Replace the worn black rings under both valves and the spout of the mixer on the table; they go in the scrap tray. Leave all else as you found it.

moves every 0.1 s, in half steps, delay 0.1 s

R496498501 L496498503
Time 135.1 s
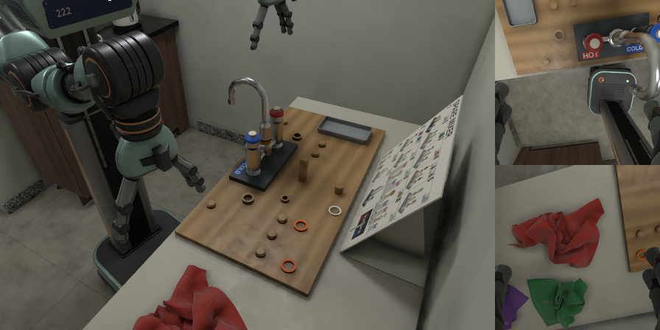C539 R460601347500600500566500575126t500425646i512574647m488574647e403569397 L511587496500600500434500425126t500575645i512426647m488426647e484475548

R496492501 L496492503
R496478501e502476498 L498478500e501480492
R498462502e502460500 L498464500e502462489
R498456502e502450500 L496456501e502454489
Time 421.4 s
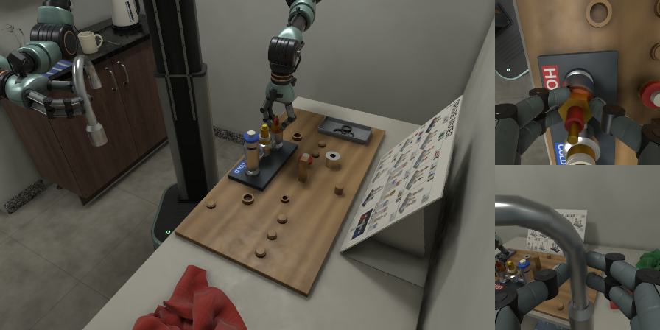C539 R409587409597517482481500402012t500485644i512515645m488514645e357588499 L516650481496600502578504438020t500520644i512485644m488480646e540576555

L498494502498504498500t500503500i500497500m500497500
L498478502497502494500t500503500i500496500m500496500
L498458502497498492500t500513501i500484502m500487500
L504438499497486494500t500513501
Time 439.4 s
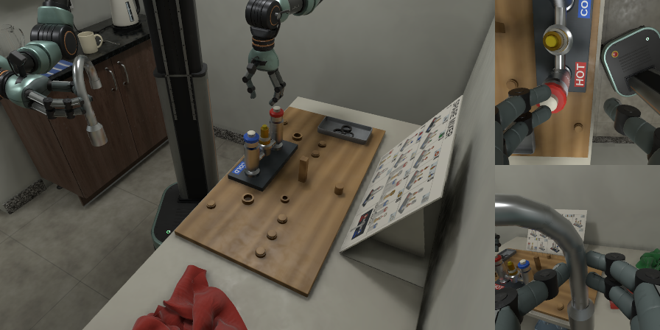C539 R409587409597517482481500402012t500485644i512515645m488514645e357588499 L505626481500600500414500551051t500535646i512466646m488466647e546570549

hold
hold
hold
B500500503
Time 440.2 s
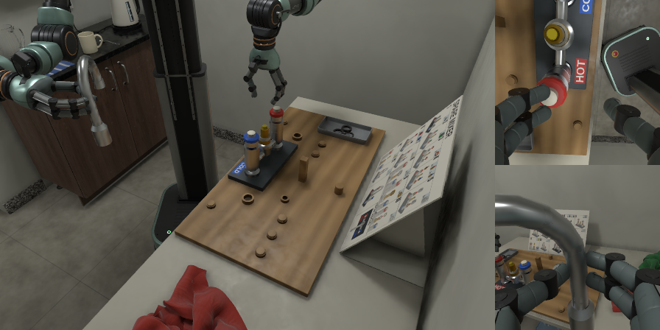C539 R415587409597517486486500401012t500485644i512515645m488514645e361588495 L508626485501600500412500548052t500535646i512466647m488466647e546571557

B500500553
B500500563
B500500570
B500500575
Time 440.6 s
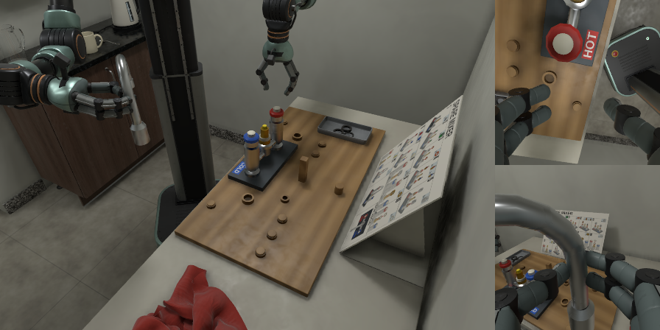C539 R437587409598517500500500400012t500485644i512515645m488514645e369588488 L518626497500600501406500535052t500535646i512466647m488466647e545571572

B500500579
B500500582
B500500580
B500500578
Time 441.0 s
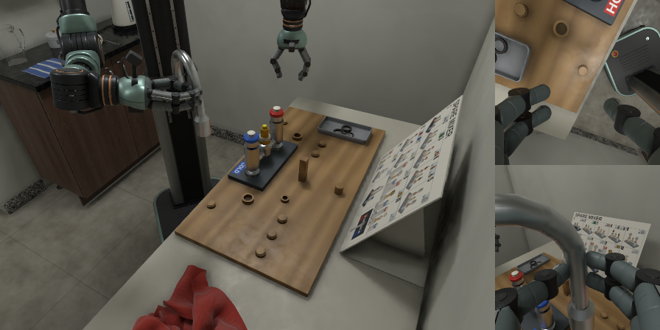C539 R471587416596517522523500403012t500485644i512515645m488514645e387588478 L530626521500600500401500513052t500535646i512466647m488466647e539571599

B500500576
B500500571
B500500564
B500500555
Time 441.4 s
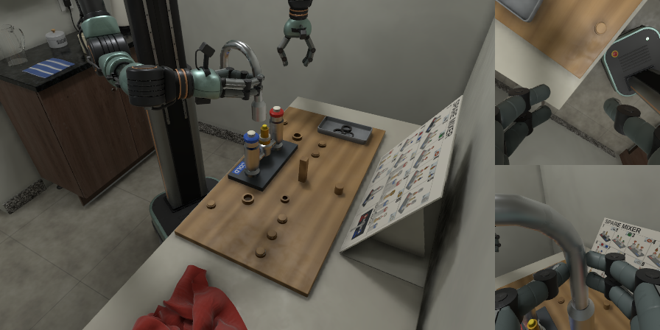C539 R502587431589517543544500410012t500485644i512515645m488514645e406588472 L536626545500600500400500490052t500535646i512466647m488466647e528571624

B500500546
B500500536
B500500524
B500500512
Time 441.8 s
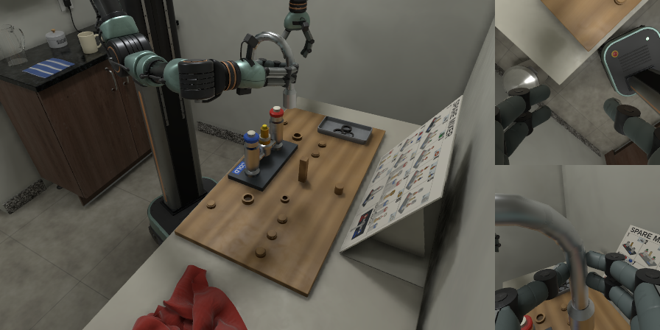C539 R519587443582517555556500417012t500485644i512515645m488514645e419588470 L537626561500600500403500476052t500535646i512466647m488466647e517571638

hold
hold
hold
hold
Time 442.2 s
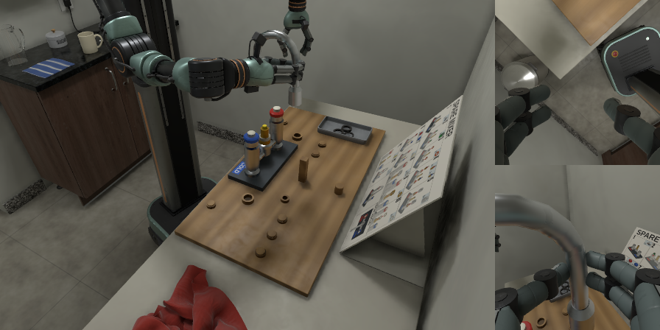C539 R522587445581517557558500418012t500485644i512515645m488514645e421588470 L537626564500600501403500474052t500535646i512466647m488466647e516571640

hold
R483498517
R465500534500498500500
R448508553500496502500
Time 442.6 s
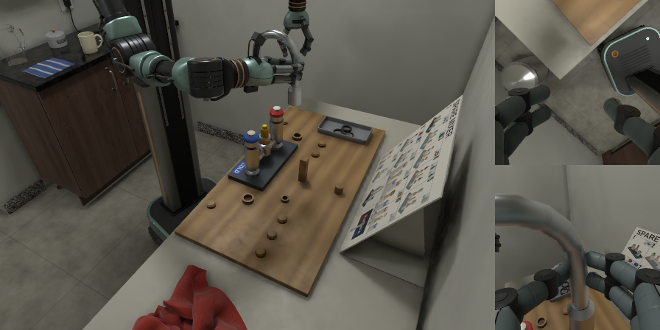C539 R520588447581517557558500418012t500485644i512515645m488514645e418591473 L537626564500600501403500474052t500535646i512466647m488466647e516571640

R440516563500496502500
R440538563500494502500
R448556553500494500500
R464574537500494502500
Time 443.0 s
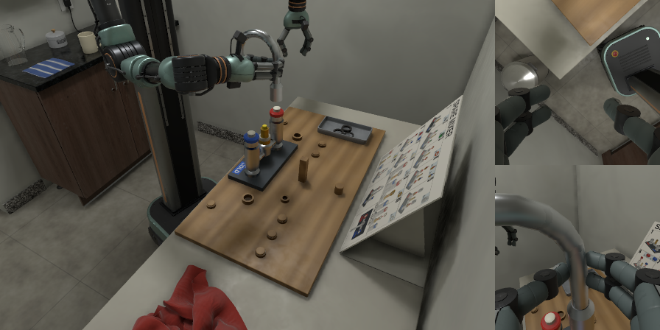C539 R510592458579519559560500420012t500485644i512515645m488514645e410596481 L537626564500600501403500474052t500535646i512466647m488466647e516571640

R479580520500494502500
R489574508500494502500
R494554503
R498526500
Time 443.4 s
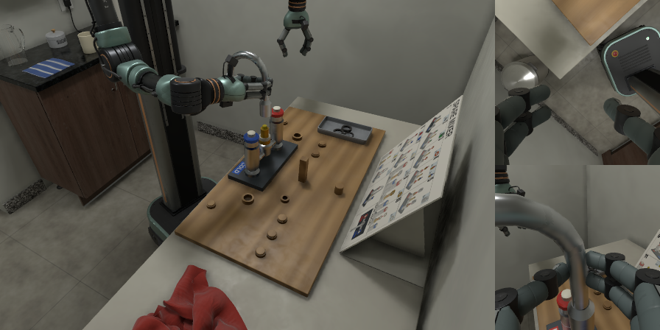C539 R504608463576519562563501422012t500485644i512515645m488514645e406599485 L537626564500600501403500474052t500535646i512466647m488466647e516571640

hold
hold
hold
R496498501
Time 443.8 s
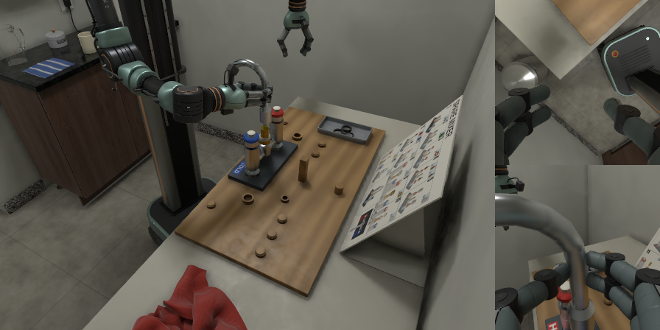C539 R505612463576519562563501422012t500485644i512515645m488514645e406599485 L537626564500600500403500474052t500535646i512466647m488466647e516571640

hold
hold
R498498498
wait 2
R496498501
hold
R496500501
R494506501500500502500
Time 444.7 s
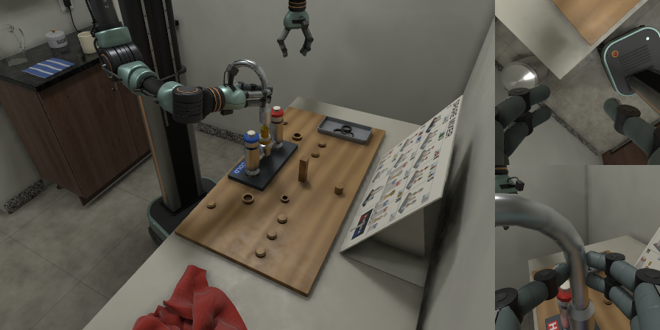C539 R504612463576520562563501422012t500485644i512515645m488514645e406598485 L537626564500600501403500474052t500535646i512466647m488466647e516571640

R494514501
R496522501
R496526501
R498524502
